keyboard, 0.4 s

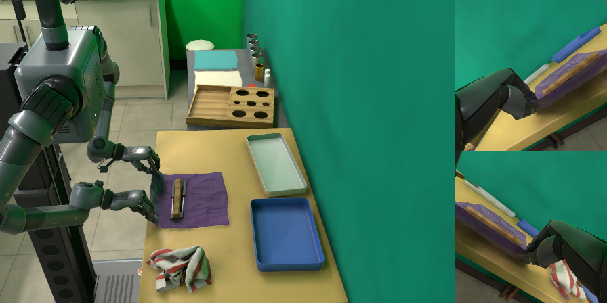R -250 1024 1025, 55 84 3, 83 -55 6, 0, tips 16 38 124, 24 49 124, 6 48 125, -13 48 121. L -262 1023 1241, 54 84 5, -84 55 -6, 0, tips 17 -36 123, 24 -49 124, 6 -48 123, -13 -48 121. Base. Camera 1077, 0 60 80, 100 -1 0

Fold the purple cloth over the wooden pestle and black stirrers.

R> d52 r26 w2 k1 j17 L> d50 r25 w2 k1 j17 middle 0 2 -1
